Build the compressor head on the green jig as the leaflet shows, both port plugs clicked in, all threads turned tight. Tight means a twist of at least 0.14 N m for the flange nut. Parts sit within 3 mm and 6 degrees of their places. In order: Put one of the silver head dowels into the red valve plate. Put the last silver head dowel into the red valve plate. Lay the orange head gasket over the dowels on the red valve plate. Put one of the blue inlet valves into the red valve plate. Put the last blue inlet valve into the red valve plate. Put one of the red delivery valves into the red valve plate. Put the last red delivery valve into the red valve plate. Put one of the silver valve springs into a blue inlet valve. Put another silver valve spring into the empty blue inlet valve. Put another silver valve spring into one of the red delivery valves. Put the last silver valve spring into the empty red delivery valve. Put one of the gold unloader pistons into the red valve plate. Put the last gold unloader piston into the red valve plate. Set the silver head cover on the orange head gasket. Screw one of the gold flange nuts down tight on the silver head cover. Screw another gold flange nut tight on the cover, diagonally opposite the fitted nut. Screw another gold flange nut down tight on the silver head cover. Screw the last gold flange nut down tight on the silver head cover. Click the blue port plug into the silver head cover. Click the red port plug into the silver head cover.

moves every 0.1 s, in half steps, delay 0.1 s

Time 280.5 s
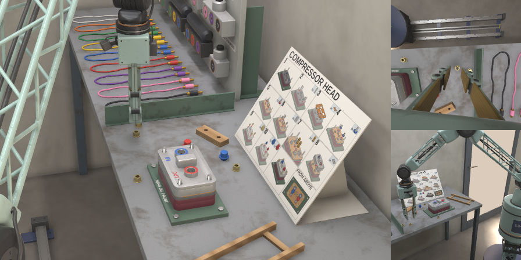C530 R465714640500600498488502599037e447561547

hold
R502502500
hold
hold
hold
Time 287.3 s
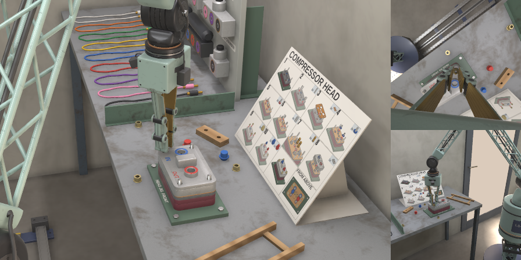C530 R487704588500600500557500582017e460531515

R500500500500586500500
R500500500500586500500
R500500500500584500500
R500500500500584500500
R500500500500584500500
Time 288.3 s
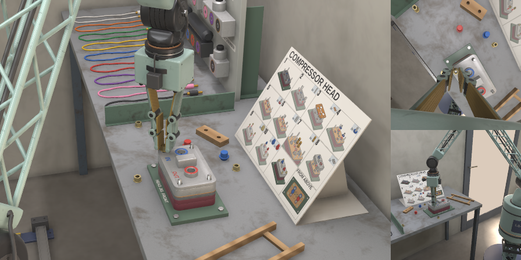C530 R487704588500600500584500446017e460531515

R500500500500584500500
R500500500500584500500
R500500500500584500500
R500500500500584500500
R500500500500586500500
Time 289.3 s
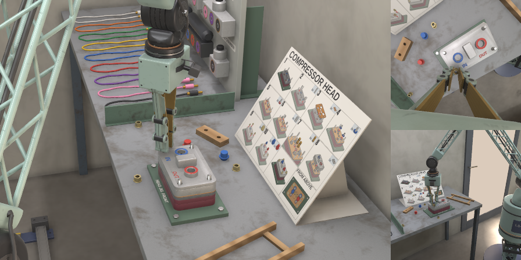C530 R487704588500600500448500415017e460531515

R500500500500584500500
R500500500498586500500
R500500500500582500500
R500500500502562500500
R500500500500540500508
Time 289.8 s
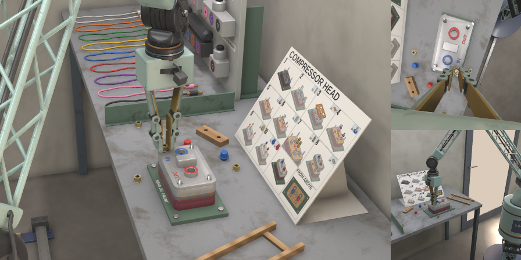C530 R487704588500600500405500469017e460531515

R500500500500516500500
R500500500500490500500
R500500500500460500500
R500500500500438500500
R500500500500422500500
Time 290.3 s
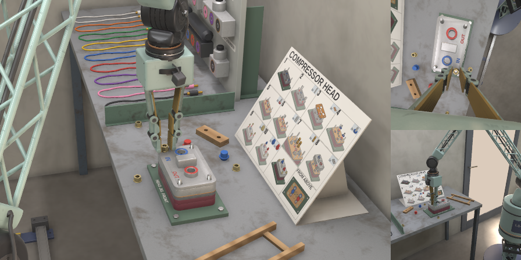C530 R487704588500600500411500454025e460531515

R500500500500416500500
R500500500500416500500
R500500500500416500500
R500500500500414500500
R500502500500414500500
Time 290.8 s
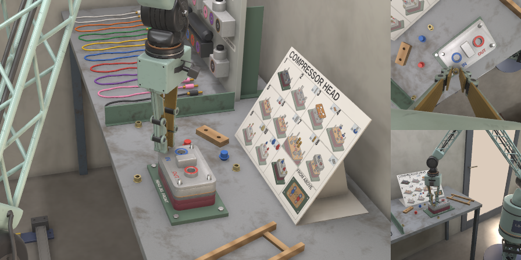C530 R487704588500600500469500405025e460531515

R500500500500416500500
R500500500500416500500
R500500500500416500500
R500500500500416500500
R500500500500414500500
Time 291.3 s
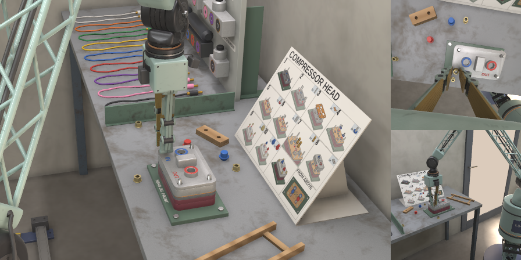C530 R487705588500600500543500410025e460531515

R500500500500414500500
R500500500500416500500
R500500500500416500500
R500500500500416500500
R500500500500416500500
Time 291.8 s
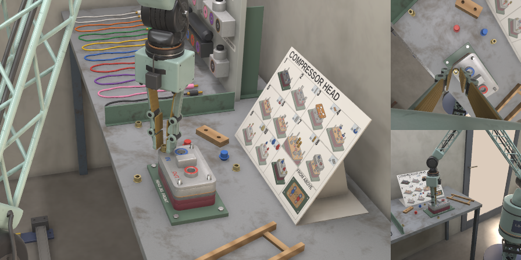C530 R487705588500600500594500466025e460531515

R500500500500414500500
R500500500500414500500
R500500500500416500500
R500500500500416500500
R500500500500416500500
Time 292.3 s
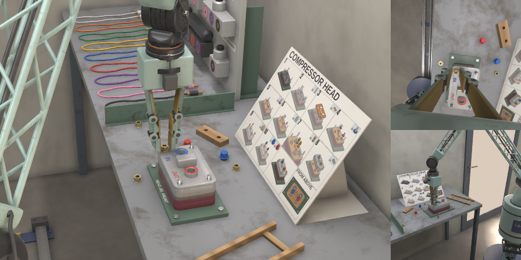C530 R487704588500600500591500541025e460531515

R500500500500414500500
R500500500500414500500
R500500500500416500500
R500500500500416500500
R500500500500416500500
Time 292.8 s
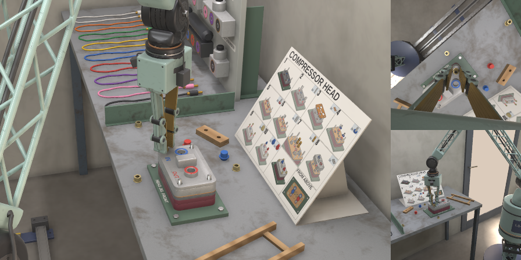C530 R487705588500600500536500593025e460531516

R500500500500414500500
R500500500502416500500
R500500500502416500500
R500500500500414500500
R500500500500418500500
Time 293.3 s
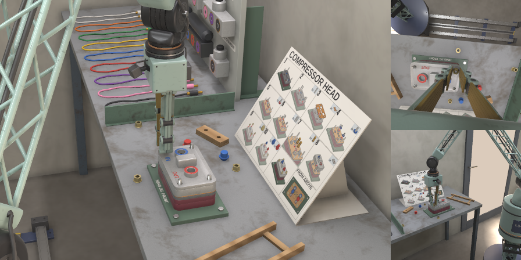C530 R487705588500600500460500592025e460531515

R500500500500438500500
R500500500500460500490
R500500500500486500500
R500500500500512500500
R500500500500540500500
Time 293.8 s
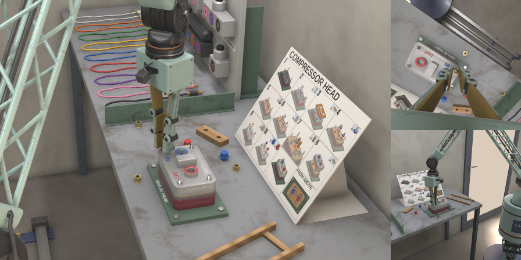C530 R487705588500600500436500577017e460531515

R500500500500562500500
R500500500500578500500
R500500500500584500497
R500500500500584500500
R500500500500584500500
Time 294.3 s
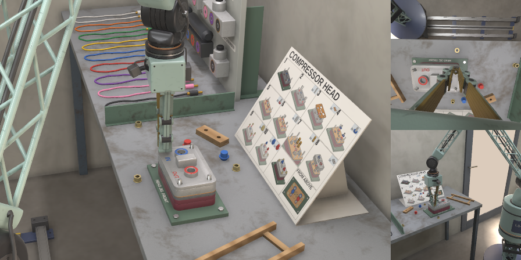C530 R487705588500600500498500600017e460531515

R500500500500586500500
R500500500500586500500
R500500500500584500500
R500500500500584500500
R500500500500586500500
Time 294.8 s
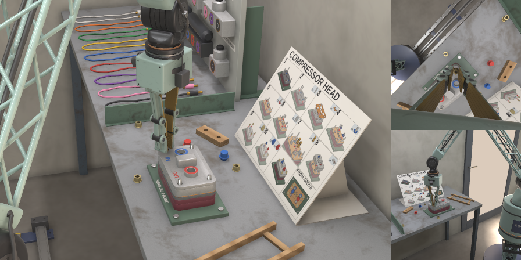C530 R487705588500600500568500573017e460531515

R500500500500586500500
R500500500500584500500
R500500500500584500500
R500500500500584500500
R500500500500584500500
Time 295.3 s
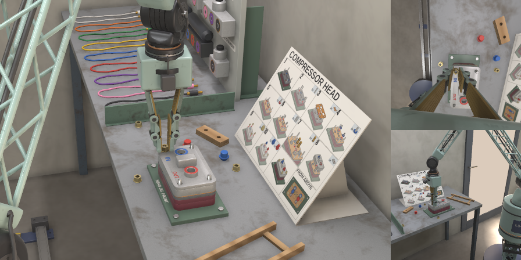C530 R487705588500600500600500505017e460531515

R500500500500586500500
R500500500500586500500
R500500500500584500500
R500500500500584500500
R500500500500584500500
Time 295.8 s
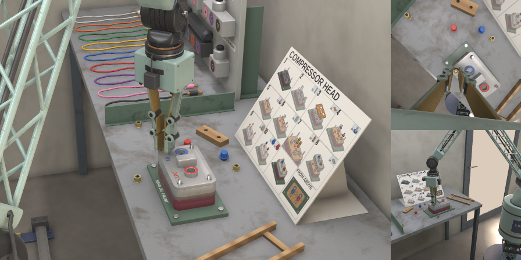C530 R487705588500600500575500434017e460531516

R500500500500586500500
R500500500500584500500
R500500500500584500500
R500500500500584500500
R500500500500586500500
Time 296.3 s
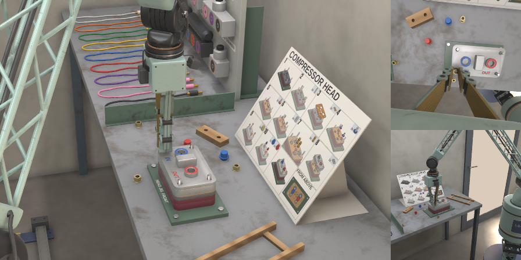C530 R487705588500600500508500400017e460531516

R500500500500586500500
R500500500500586500500
R500500500500584500500
R500500500500584500500
R500500500500584500500
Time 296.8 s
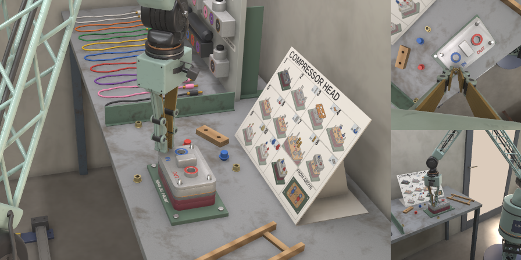C530 R487705588500600500436500423017e460532516

R500500500500584500500
R500500500500584500500
R500500500500576500500
R500500500500544500500
hold
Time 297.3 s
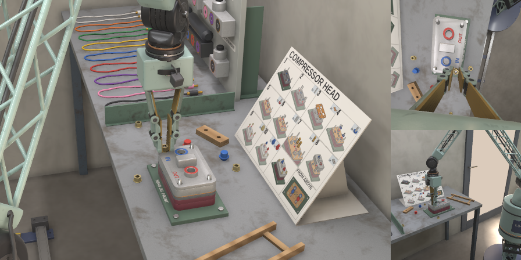C530 R487705588500600500402500478017e460532516

hold
R500500500500494500508
R500500500500484500500
R500500500500462500500
R500500500500440500500
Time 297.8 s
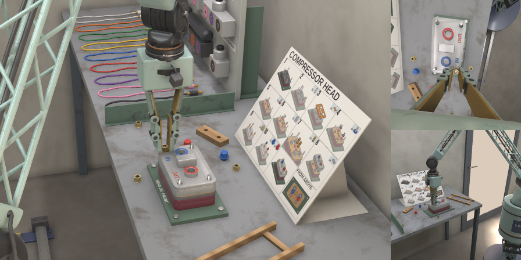C530 R487705588500600500406500466025e460532516

R500500500500424500500
R500500500500418500500
R500498500500416500500
R500498500500414500500
R500500500500414500500
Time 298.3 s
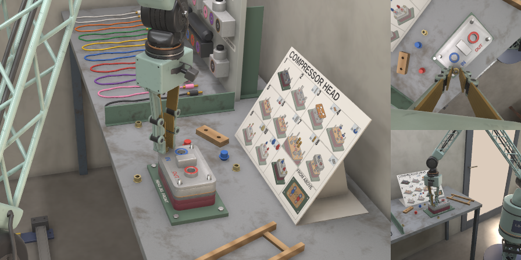C530 R487705588500600500453500412025e460531516

R500502500500416500500
R500500500500416500500
R500500500500414500500
R500500500500414500500
R500500500500416500500
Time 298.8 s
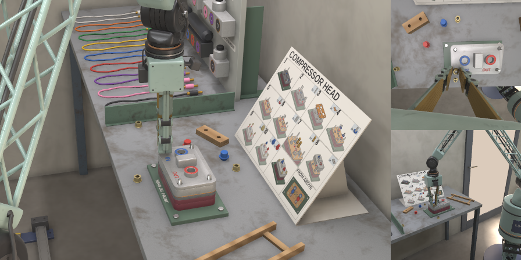C530 R487705588500600500528500404025e460531516

R500500500500416500500
R500500500500416500500
R500500500500416500500
R500500498500414500500
R500500498500414500500
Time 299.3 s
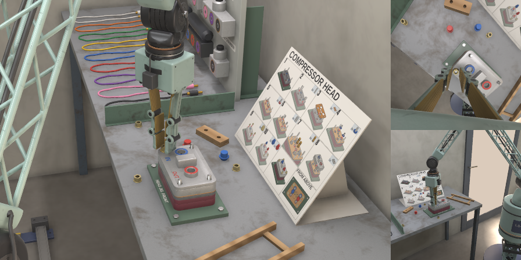C530 R487705588500600500587500451025e460531515

R500500500500416500500
R500500500500416500500
R500500500500416500500
R500500500500414500500
R500500500500414500500
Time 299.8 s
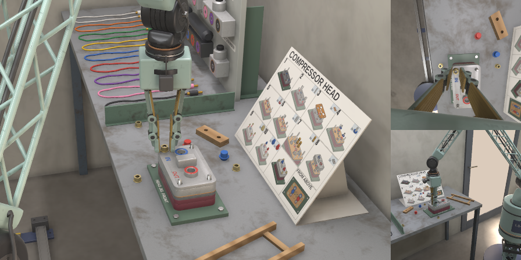C530 R487705588500600500597500525025e460531515

R500500500500416500500
R500500500500416500500
R500500500500416500500
R500500500500416500500
R500500500500414500500
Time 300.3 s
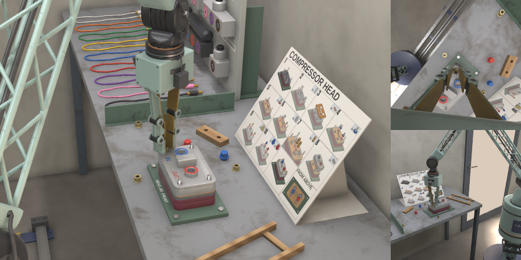C530 R487705588500600500552500586025e460531515

R500500500500414500500
R500500500500416500500
R500500500500416500500
R500500500500416500500
R500500500500414500500
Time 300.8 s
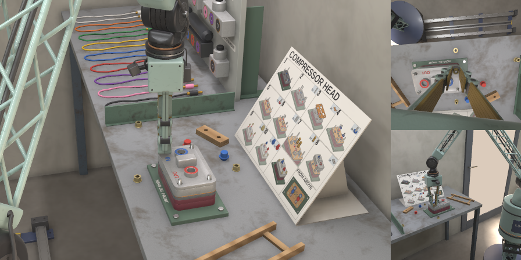C530 R487705588500600500477500597025e460532516

R500500500500418500500
R500500500500436500500
R500500500500458500490
R500500500500484500500
R500500500500508500500
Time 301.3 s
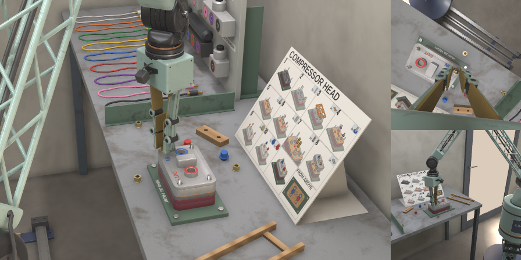C530 R487705588500600500434500575017e460532516

R500500500500538500500
R500500500500560500500
R500500500500576500497
R500500500500582500500
R500500500500586500500
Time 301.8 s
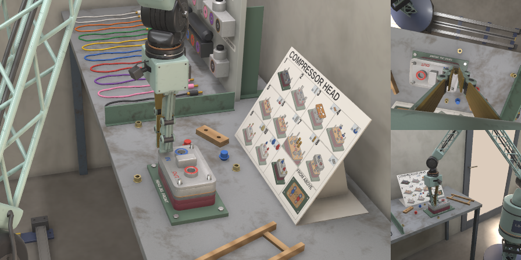C530 R487705588500600500481500598017e460532516

R500500500500586500500
R500500500500586500500
R500500500500584500500
R500500500500584500500
R500500500500586500500
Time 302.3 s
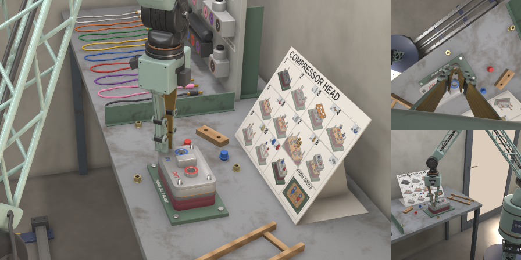C530 R487705588500600500555500584017e460531516

R500500500500586500500
R500500500500584500500
R500500500500584500500
R500500500500586500500
R500500500500586500500
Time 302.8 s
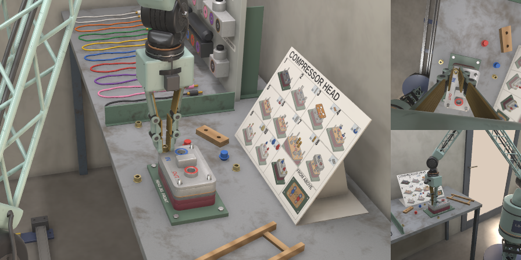C530 R487705588500600500598500521017e460531515

R500500500500584500500
R500500500500584500500
R500500500500586500500
R500500500500586500500
R500500500500584500500
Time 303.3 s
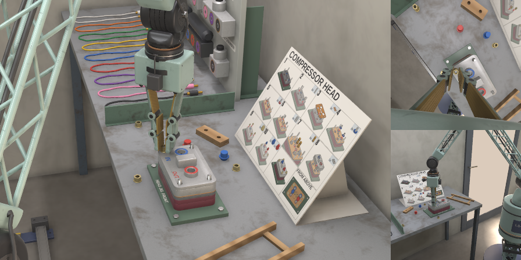C530 R487705588500600500585500447017e460531516

R500500500500584500500
R500500500500584500500
R500500500500586500500
R500500500500586500500
R500500500500586500500
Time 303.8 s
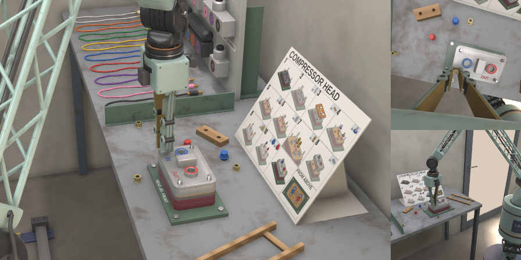C530 R487705588500600500523500403017e460532516

R500500500500584500500
R500500500500584500500
R500500500502584500500
R500500500502586500500
R500500500500586500500
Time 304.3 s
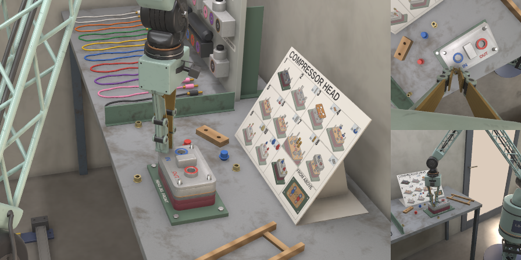C530 R487705588500600500449500414017e460531516

R500500500500584500500
R500500500500584500500
R500500500500582500500
R500500500500566500500
R500500500502544500508
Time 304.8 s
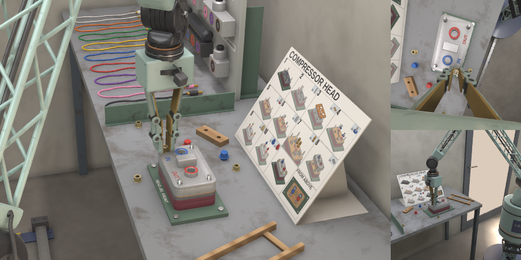C530 R487705588500600500405500469017e460532516

R500500500500516500500
R500500500500492500500
R500500500500462500500
R500500500500440500500
R500500500500424500500
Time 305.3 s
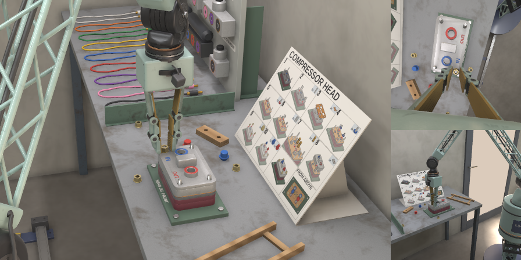C530 R487705588500600500411500455025e460532516

R500500500500418500500
R500498500500416500500
R500500500500416500500
R500500500500416500500
R500500500500416500500
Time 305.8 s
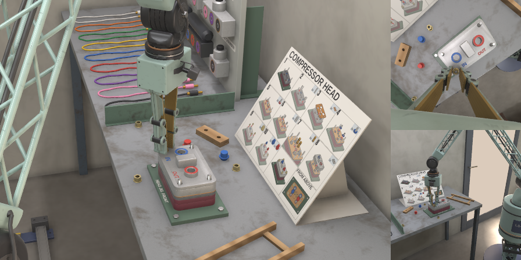C530 R487705588500600500466500406025e460531516

R500500500500416500500
R500500500500414500500
R500500500500414500500
R500500500500416500500
R500500500500416500500
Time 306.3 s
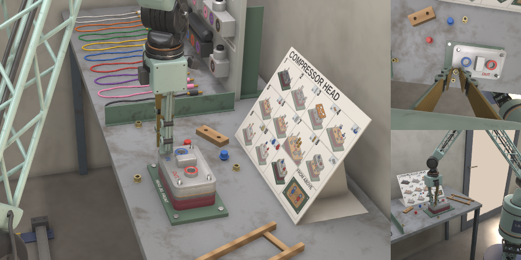C530 R487705588500600500542500409025e460531515

R500500500500416500500
R500500500500416500500
R500500500500416500500
R500500500500416500500
R500500500500416500500
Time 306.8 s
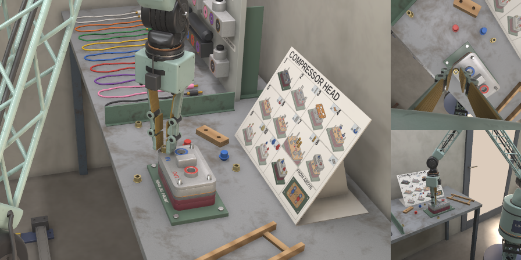C530 R487705588500600500593500463025e460531515

R500500500500416500500
R500500500500416500500
R500500500500416500500
R500500500500416498500
R500500500500416498500
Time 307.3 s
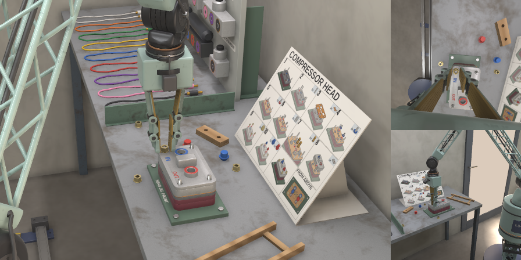C530 R487705588500600500592500538025e460532516

R498500500500414500500
R500500500500414500500
R500500500500416500500
R500500500500418500500
R500500500500444500500
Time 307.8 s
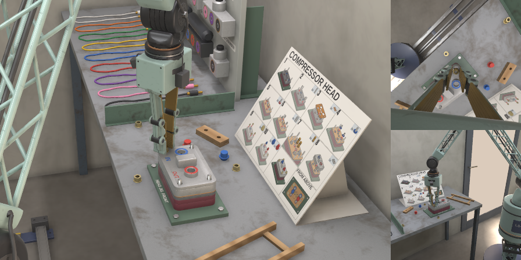C530 R487705588500600500540500592025e460531516

R500500500500476500500
hold
hold
R500500500500508500490
R500500500500516500500
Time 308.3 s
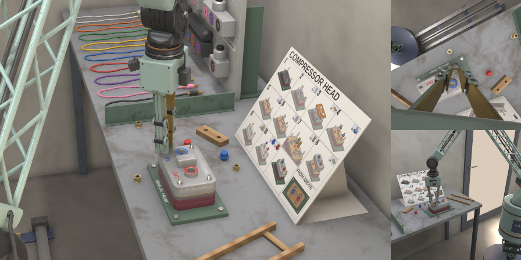C530 R487705588500600500531500595025e460531516

R500500500500538500500
R500500500500560500500
R500500500500576500500
R500500500500582500497
R500500500500584500500
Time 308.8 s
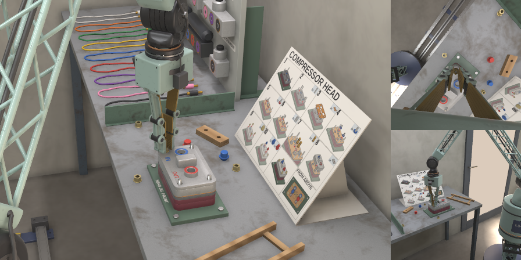C530 R487705588500600500576500565017e460531516

R500500500500586500500
R500500500500586500500
R500500500500586500500
R500500500500586500500
R500500500500584500500
